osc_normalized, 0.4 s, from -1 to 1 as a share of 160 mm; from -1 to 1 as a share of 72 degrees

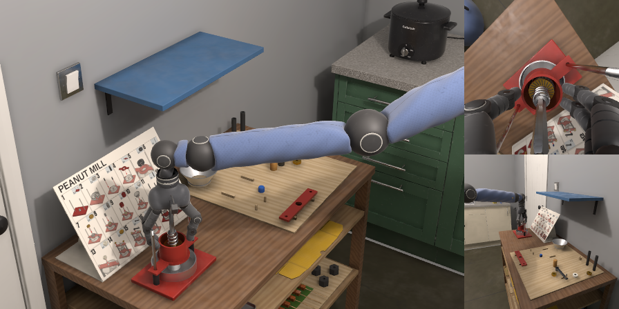R 1084 -201 924, -1 1 -100, 97 24 -1, 74, tips 0 -50 177, 15 47 178, -15 46 178. Base. Camera 850 1393 2129, 4 -86 -51, -100 -3 -1

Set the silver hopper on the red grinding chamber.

[0.001, -0.010, 0.474, 0.000, 0.000, 0.000, -0.19, 0.000, -0.044, 0.000, 0.000, 0.042, 0.000, 0.000, 0.049, 0.000, 0.000, 0.000, 0.000]
